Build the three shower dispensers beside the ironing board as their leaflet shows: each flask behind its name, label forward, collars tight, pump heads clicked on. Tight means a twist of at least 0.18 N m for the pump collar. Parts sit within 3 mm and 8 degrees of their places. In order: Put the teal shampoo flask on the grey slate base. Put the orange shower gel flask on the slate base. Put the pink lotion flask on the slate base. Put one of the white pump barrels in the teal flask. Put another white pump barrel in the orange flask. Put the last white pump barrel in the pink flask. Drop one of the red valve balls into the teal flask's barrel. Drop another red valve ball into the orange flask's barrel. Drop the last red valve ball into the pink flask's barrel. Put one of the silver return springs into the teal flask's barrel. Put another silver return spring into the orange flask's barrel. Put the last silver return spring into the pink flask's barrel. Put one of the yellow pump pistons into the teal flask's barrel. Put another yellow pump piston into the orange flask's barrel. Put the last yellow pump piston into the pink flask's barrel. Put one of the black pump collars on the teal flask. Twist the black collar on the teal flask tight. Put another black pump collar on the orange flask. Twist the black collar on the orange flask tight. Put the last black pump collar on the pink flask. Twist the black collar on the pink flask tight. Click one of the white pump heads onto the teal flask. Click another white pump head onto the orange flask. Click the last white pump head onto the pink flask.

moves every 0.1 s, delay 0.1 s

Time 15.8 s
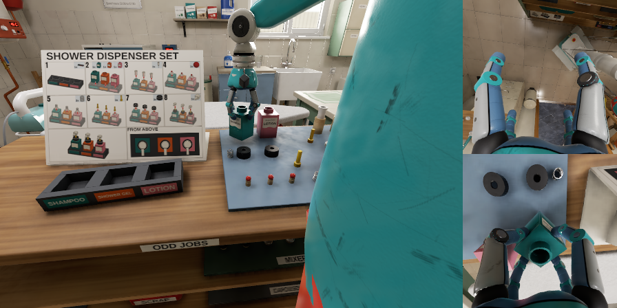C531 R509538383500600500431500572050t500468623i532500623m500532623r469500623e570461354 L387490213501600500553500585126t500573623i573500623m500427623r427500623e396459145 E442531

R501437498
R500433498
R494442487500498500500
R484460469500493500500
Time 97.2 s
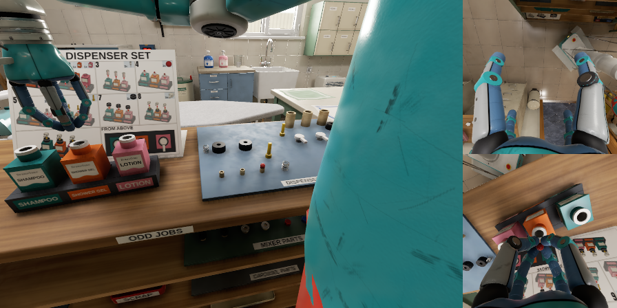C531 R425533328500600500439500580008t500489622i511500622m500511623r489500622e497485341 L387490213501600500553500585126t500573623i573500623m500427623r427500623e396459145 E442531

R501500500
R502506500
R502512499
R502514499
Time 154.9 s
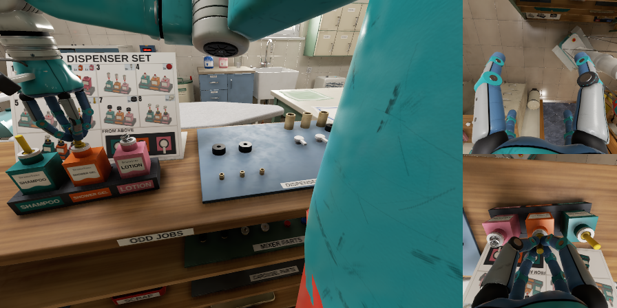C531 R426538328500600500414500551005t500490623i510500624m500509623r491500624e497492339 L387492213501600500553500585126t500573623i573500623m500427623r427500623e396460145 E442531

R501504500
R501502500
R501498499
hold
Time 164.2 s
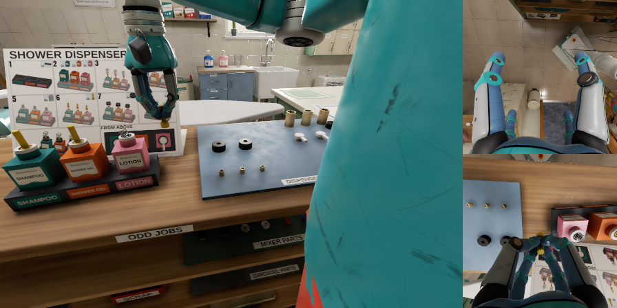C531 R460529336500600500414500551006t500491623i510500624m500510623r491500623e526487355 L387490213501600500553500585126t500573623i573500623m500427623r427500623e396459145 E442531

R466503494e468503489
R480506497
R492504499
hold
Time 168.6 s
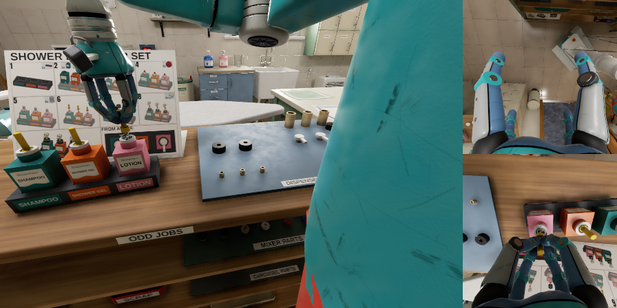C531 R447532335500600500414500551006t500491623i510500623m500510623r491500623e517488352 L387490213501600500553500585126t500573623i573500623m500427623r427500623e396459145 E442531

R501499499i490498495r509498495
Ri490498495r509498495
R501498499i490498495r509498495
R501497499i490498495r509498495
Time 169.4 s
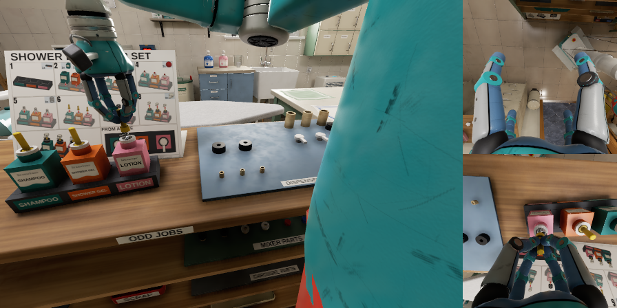C531 R447531335500600500414500551006t500491623i510500623m500510623r491500623e517488352 L387490213501600500553500585126t500573623i573500623m500427623r427500623e396459145 E442531

R501499499i491498496r509498496
R501502499i490498495r509498495
R501504499i490498495r509498495
R501499500i490498495r509498495
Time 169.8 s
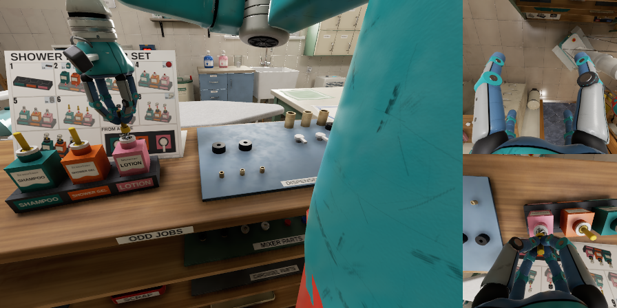C531 R447532335499600500414500551005t500491623i510500624m500510623r491500623e517489352 L387490213501600500553500585126t500573623i573500623m500427623r427500623e396460145 E442531

R501498500i491498495r509498496
Ri490498495r509498495
Ri491498495r509498495
Ri491498495r509498495
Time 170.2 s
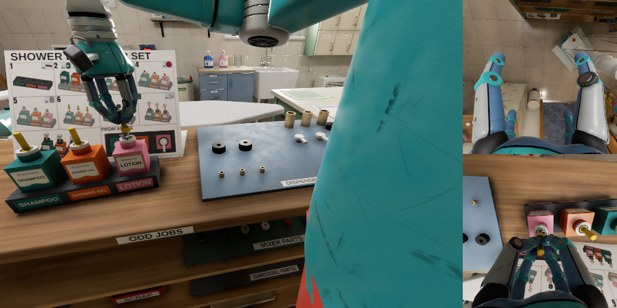C531 R447532335500600500414500551006t500491623i510500623m500510623r491500623e517488352 L387490213501600500553500585126t500573623i573500623m500427623r427500623e396459145 E442531

Ri491498495r509498495
Ri490498495r509498495
R501498499i490498495m500493496r509498495
R501497499i490498495r509498495
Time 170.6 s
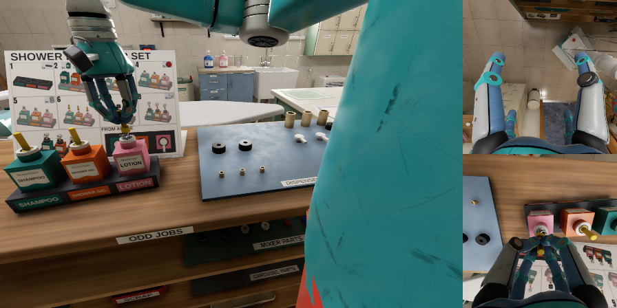C531 R447532335500600500414500551006t500491623i510500623m500510623r491500623e517488352 L387490213501600500553500585126t500573623i573500623m500427623r427500623e396459145 E442531

R501497499i490498495r509498495
R501498499i490498495r509498495
R501500499i490498495r509498495
R501502499i490498495r509498495
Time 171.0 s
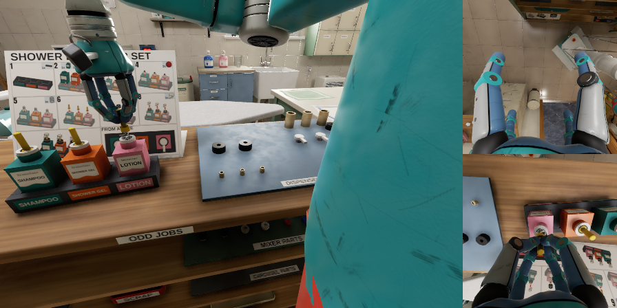C531 R447532335500600500414500551006t500491623i510500623m500510623r491500623e517488352 L387490213501600500553500585126t500573623i573500623m500427623r427500623e396459145 E442531

R501504499i490498495r509498495
R501505499i490498496r509498496
R501498500i490498495r508498496
R501498500i490498495r508498496
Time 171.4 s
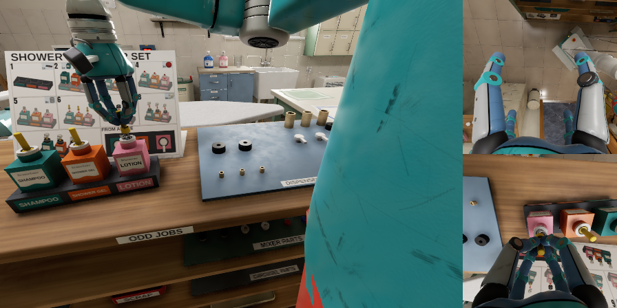C531 R447532335500600500414500551006t500491623i510500624m500510623r491500623e517489352 L387490213501600500553500585126t500573623i573500623m500427623r427500623e396460145 E442531

Ri490498495r509498496
Ri490498495r509498496
Ri490498495r509498496
Ri490498495r509498495
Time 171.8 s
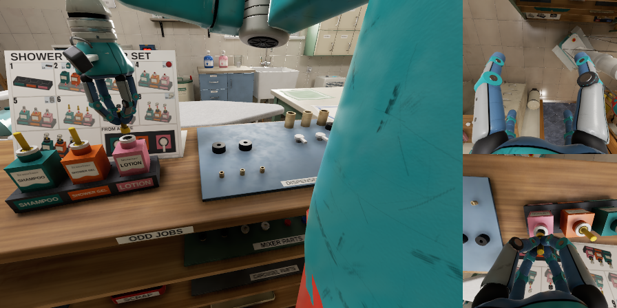C531 R447532335500600500414500551006t500491623i510500624m500510623r491500624e517489352 L387490213501600500553500585126t500573623i573500623m500427623r427500623e396459145 E442531

Ri490498495r509498495
R501497500i490498495r509498495
R501496500i490498495r509498495
R500497501i490498495r509498495
R500499501i490498495r509498495
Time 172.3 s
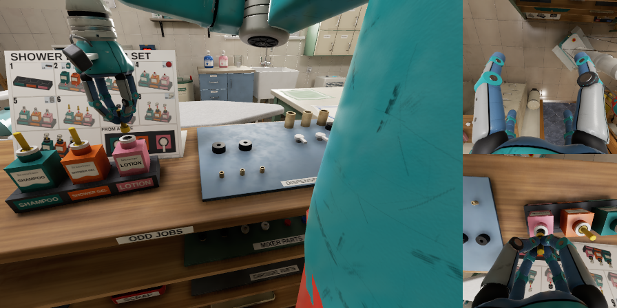C531 R447531335500600500414500551006t500491623i510500624m500510623r491500623e517488352 L387490213501600500553500585126t500573623i573500623m500427623r427500623e396459145 E442531

R500502500i490498495r509498495
R501504500i490498495m500493497r509498495
R501504500i490498495r509498496
R501504499i490498495r509498496
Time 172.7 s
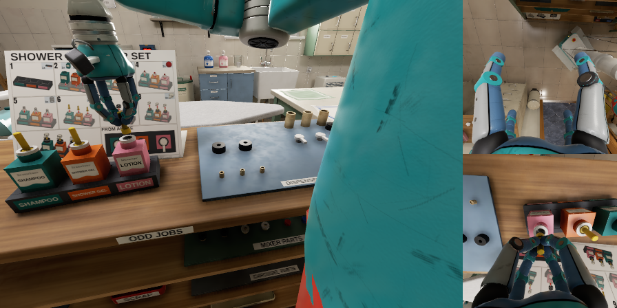C531 R447533336500600500414500551006t500491623i510500624m500510623r491500623e517489352 L387490213501600500553500585126t500573623i573500623m500427623r427500623e396459145 E442531

R501504499i490498495r509498496
R501504499i490498495r509498495
R500504500i490498495r509498495
R500504500i490498495r509498495
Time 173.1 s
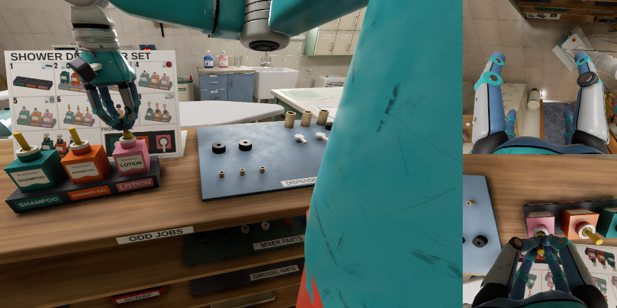C531 R446535335500600500414500551006t500491623i510500624m500510623r492500623e517490351 L387490213501600500553500585126t500573623i573500623m500427623r427500623e396459145 E442531

R501498500i490498495r509498496
Ri490498495r508498496
Ri490498495r509498496
Rt500506496i490498494r509498495
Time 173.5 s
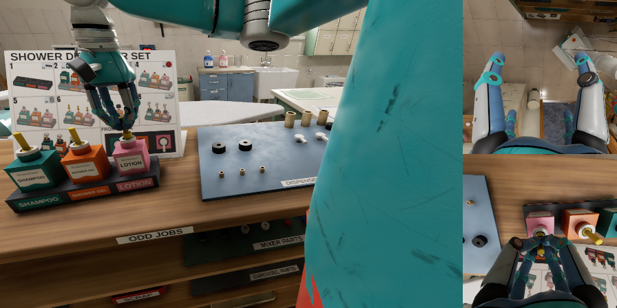C531 R447535335500600500414500551006t500491623i510500624m500510623r491500624e517490351 L387490213501600500553500585126t500573623i573500623m500427623r427500623e396459145 E442531

Ri490498494r509498495
Rt500506497i490498495r509498495
Ri490498495r509498495
R501492499i490498495r509498495
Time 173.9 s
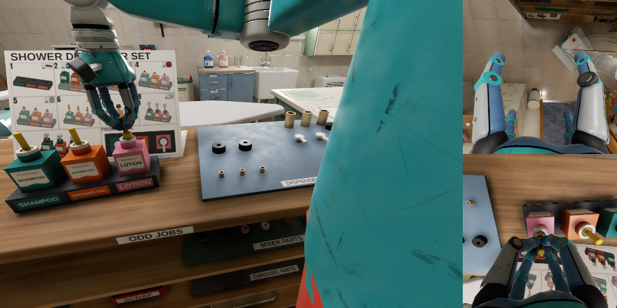C531 R447535335500600500414500551006t500491623i510500623m500510623r491500623e517490351 L387490213501600500553500585126t500573623i573500623m500427623r427500623e396459145 E442531

R501486499i490498495r509498496
R501488499i490498495r509498496
Ri490498495r509498495
R501498500i490498495r509498495
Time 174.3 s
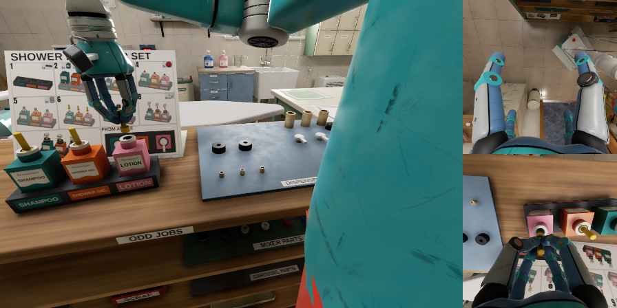C531 R447532335500600500414500551006t500491623i510500623m500510623r491500624e517489352 L387490213501600500553500585126t500573623i573500623m500427623r427500623e396459145 E442531

Ri490498495r509498495
Ri490498495r509498495
R501501499i490498495r509498495
R501503499i490498495r509498495
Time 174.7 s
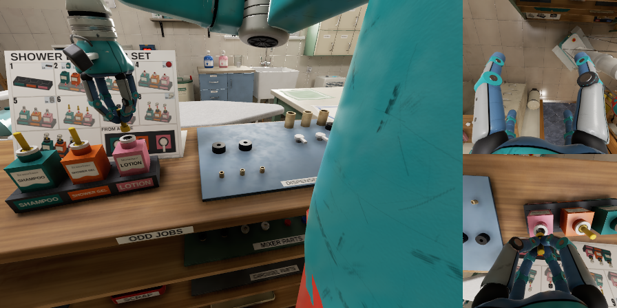C531 R447532335500600500414500551006t500491623i510500623m500510623r491500623e517489352 L387490213501600500553500585126t500573623i573500623m500427623r427500623e396459145 E442531

R501505498i490498495r509498495
R501505498i490498495r509498495
R501504499i490498495r509498495
R501504500i490498495m501493497r509498495
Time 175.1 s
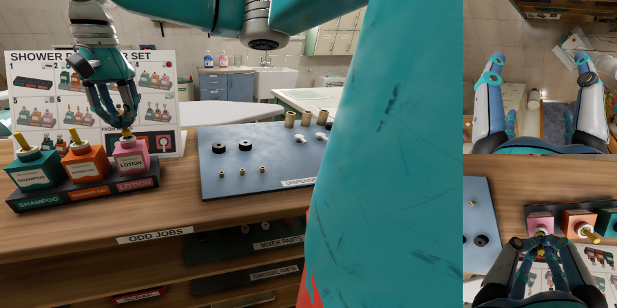C531 R447534335500600500414500551006t500491623i510500623m500510623r491500623e517490352 L387490213501600500553500585126t500573623i573500623m500427623r427500623e396459145 E442531

R500504500i490498495m501493496r509498495
R500504499i490498495m501493496r509498495
R501504499i490498495m501492496r509498495
R501504500i490498495m501493497r509498495
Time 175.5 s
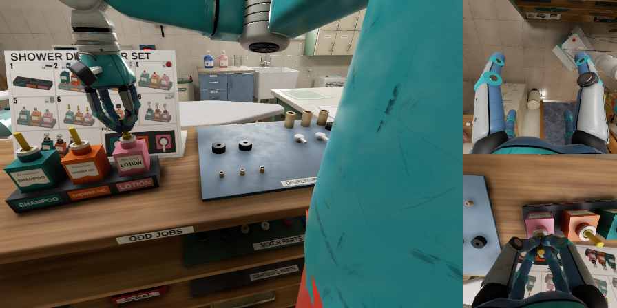C531 R447537335500600500414500551006t500491623i510500623m500510623r491500623e517491351 L387490213501600500553500585126t500573623i573500623m500427623r427500623e396459145 E442531

R501504500i490498495m501493497r509498495
R501504500i490498495m501493497r509498496
R501502500i490498495m501492497r509498496
R501498499i490498495m501493496r509498495
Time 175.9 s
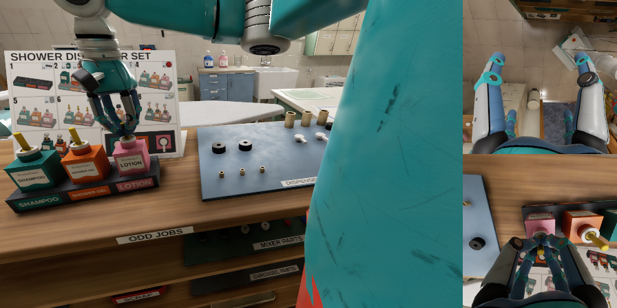C531 R447538335500600500414500551006t500491623i510500623m500510623r491500624e517492351 L387490213501600500553500585126t500573623i573500623m500427623r427500623e396460145 E442531

Ri490498495m501493496r509498495
R501499500i490498495m501493496r509498495
R501499500i490498495m501493497r509498495
Ri490498495m501493497r509498495
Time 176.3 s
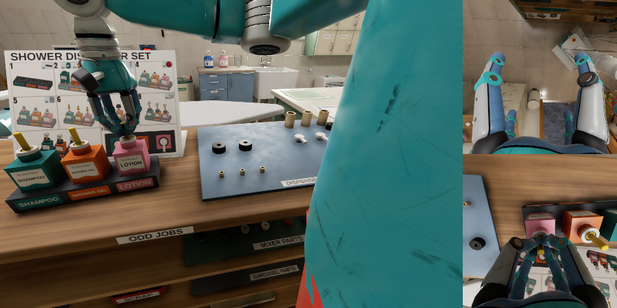C531 R447538335500600500414500551006t500491623i510500623m500510623r491500623e517492351 L387490213501600500553500585126t500573623i573500623m500427623r427500623e396459145 E442531

Ri490498495m501493497r509498495
Ri490498495m501492496r509498495
Ri490498495m501492496r509498495
Ri490498495m501493496r509498495
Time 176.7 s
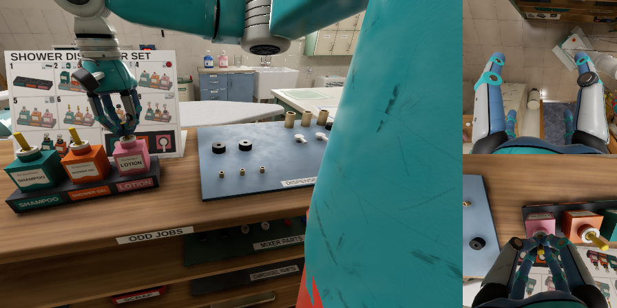C531 R447538335500600500414500551006t500491623i510500623m500510623r491500623e517492351 L387490213501600500553500585126t500573623i573500623m500427623r427500623e396459145 E442531

Rt500504498i492499497m501494498r507499497
Rt500501499i497500499m500498499r502500499
R501498500t500499500i501500500m500501500r499500500
R501497500t500498500i502500500m500502500r498500500
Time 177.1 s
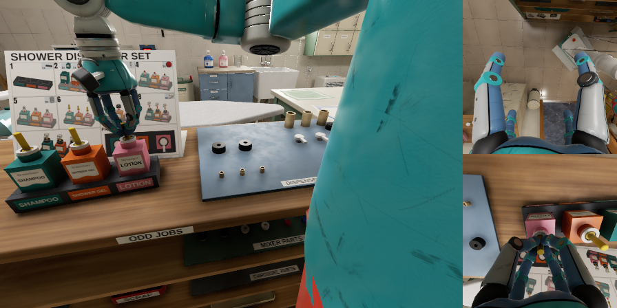C531 R447538335500600500414500551008t500490623i511500624m500511623r490500624e517492351 L387490213501600500553500585126t500573623i573500623m500427623r427500623e396459145 E442531

Rt500497500i503500500m500503500r497500500
R501497499t500496500i504500500m500504500r496500500
R501494499t500489500i511500500m500511500r488500500
R502483500t500481500i518500500m500519500r480500500
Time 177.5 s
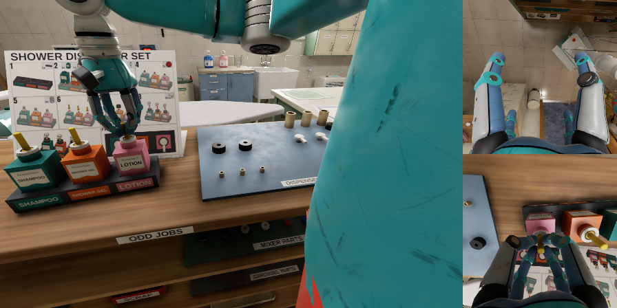C531 R447537335500600500414500551018t500484623i516500624m500516623r486500624e517491351 L387490213501600500553500585126t500573623i573500623m500427623r427500623e396459145 E442531

R505473502500497500500t500483500i517500500r482500500
R514470509500484500500
R525473516500470500500
R531485519500461500500
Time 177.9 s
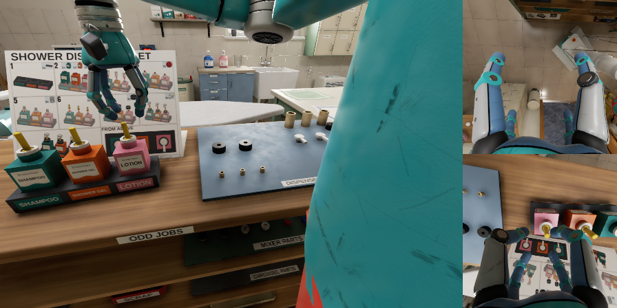C531 R452526339500600500405500530050t500468623i532500624m500532623r469500624e522485355 L387490213501600500553500585126t500573623i573500623m500427623r427500623e396459145 E442531

R533497520500457499500
R530503519500455499500
R528504518500455500500
R528504518500455500500
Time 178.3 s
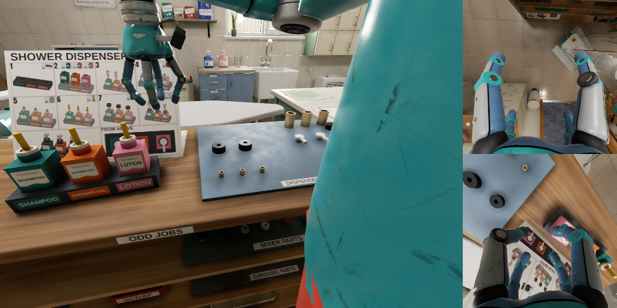C531 R465526348500600500406500466051t500468623i533500624m500532623r468500624e537482358 L387490213501600500553500585126t500573623i573500623m500427623r427500623e396459145 E442531

R528504518500454500500
R528503518500455500500
R528503518500455500500
R529505518500455500500
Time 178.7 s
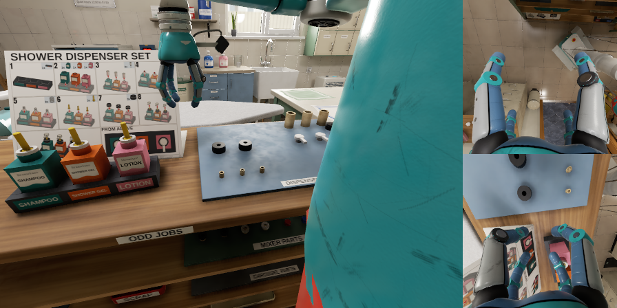C531 R477528356500600500448500414051t500468623i533500624m500532623r468500624e550479359 L387490213501600500553500585126t500573623i573500623m500427623r427500623e396459145 E442531

R531508519500455499500
R531518519501457500500
R528529518501462500500
R519541512500476500500
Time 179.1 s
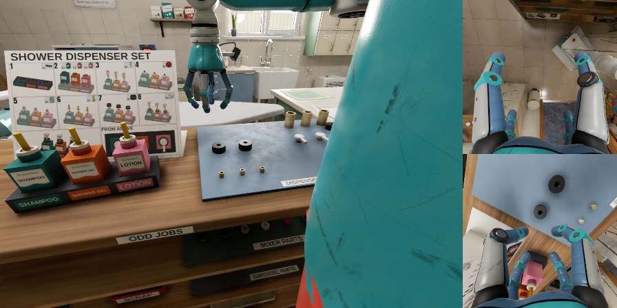C531 R491539365500600500512500401051t500468623i533500624m500532623r468500624e562477357 L387490213501600500553500585126t500573623i573500623m500427623r427500623e396460145 E442531

R509546506500491500500e504516498
R502541501e498516499
R500528500
R501515499
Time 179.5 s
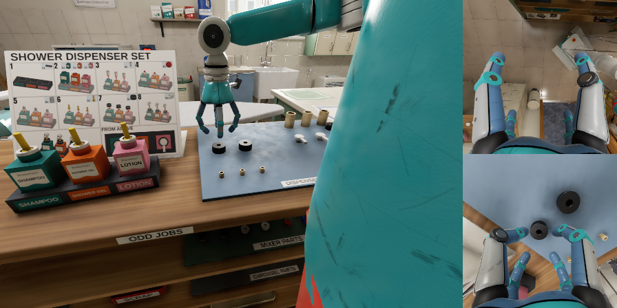C531 R492554365500600500516500401051t500468623i533500624m500532623r468500624e562484357 L387490213501600500553500585126t500573623i573500623m500427623r427500623e396460145 E442531

hold
hold
hold
R498509500
R497519500
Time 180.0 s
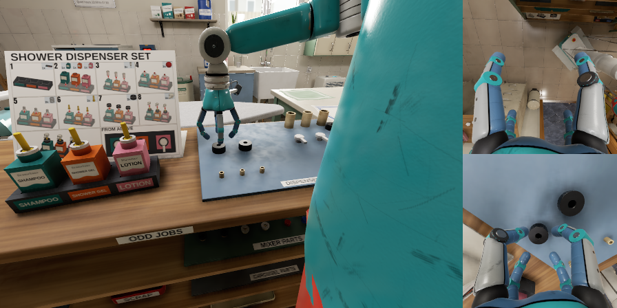C531 R492556366500600500516500401051t500468623i533500624m500532623r468500624e562485357 L387490213501600500553500585126t500573623i573500623m500427623r427500623e396460145 E442531

R498522500
R500518500
R501510499
hold
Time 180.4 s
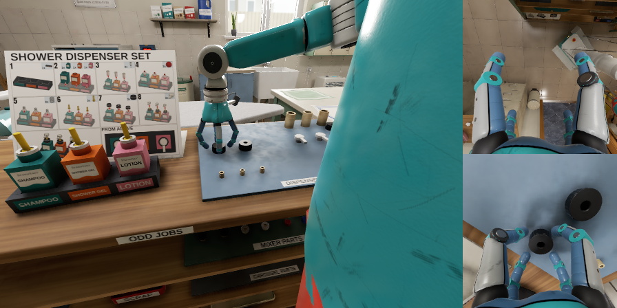C531 R491565365500600500516500401051t500468623i533500624m500532623r468500624e560490356 L387490213501600500553500585126t500573623i573500623m500427623r427500623e396460145 E442531

hold
Rt500504500i494500500m500495500r505500500
R501499500t500505500m500494500r506500500
Rt500505500i493500499m500494500r506500500
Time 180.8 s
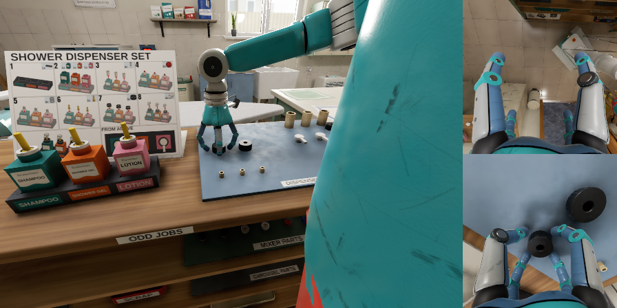C531 R491565365500600500516500401045t500471623i529500624m500529624r471500624e560490356 L387490213501600500553500585126t500573623i573500623m500427623r427500623e396460145 E442531

Rt500505500i493500499m500494500r506500500
Rt500505500i494500500m500494500r506500500
Rt500505500i495500500m500494500r506500500
Rt500502500i497500499m500497499r504500499
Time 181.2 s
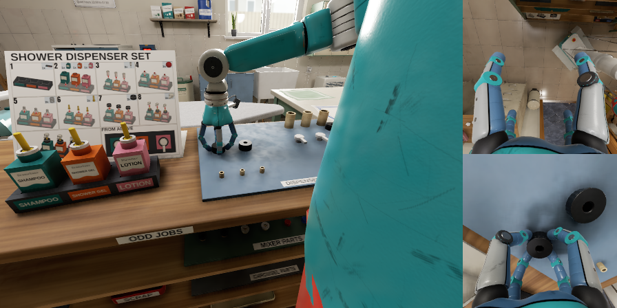C531 R491565365500600500516500401036t500475624i525500624m500524624r475500624e560490356 L387490213501600500553500585126t500573623i573500623m500427623r427500623e396460145 E442531

Rt500505498i491500496m500491496r510500496
Rt500509496i485500493m500485493r515500493
Rt500511495i484500493m500484493r517500492
R501497500
R501486500r516500493
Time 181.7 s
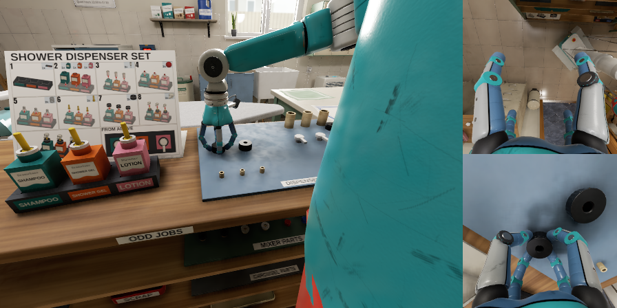C531 R491565366500600500516500401034t500476623i524500623m500523623r476500623e560490356 L387490213501600500553500585126t500573623i573500623m500427623r427500623e396460145 E442531

R501472499
R501458499
R500448499
R496441497500499500500
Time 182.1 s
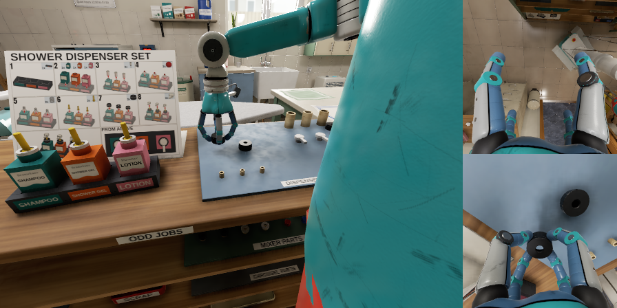C531 R491552366500600500516500401034t500476623i523500623m500523623r477500623e562481357 L387490213501600500553500585126t500573623i573500623m500427623r427500623e396460145 E442531

R491442492500497500500
R477456482500493500500
R462473472499489499500
R452486468499486499500
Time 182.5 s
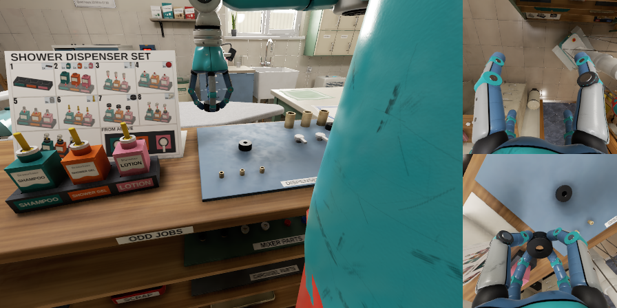C531 R484531360500600500523500403034t500476623i523500623m500523623r477500623e554478359 L387490213501600500553500585126t500573623i573500623m500427623r427500623e396460145 E442531

R449493467500485500500
R449494467500483500500
R449493468500482500500
R447493470500481501500
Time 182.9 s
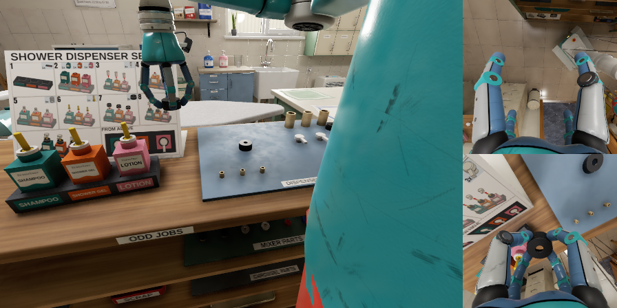C531 R462527346501600500546500411034t500476623i523500623m500523623r477500623e529483357 L387490213501600500553500585126t500573623i573500623m500427623r427500623e396459145 E442531

R445495472500481501500
R445496474500482500500
R445496475500482500500
R445495476500483501500
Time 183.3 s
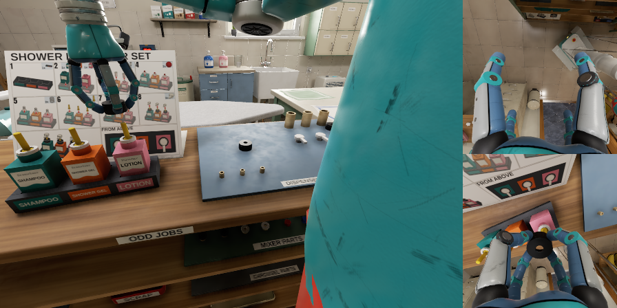C531 R438526334501600500569499427034t500476623i523500623m500523623r477500623e505483347 L387490213501600500553500585126t500573623i573500623m500427623r427500623e396459145 E442531

R445496477500484501500
R448498480500486501500
R452500483500489501500
R464505488500493501500
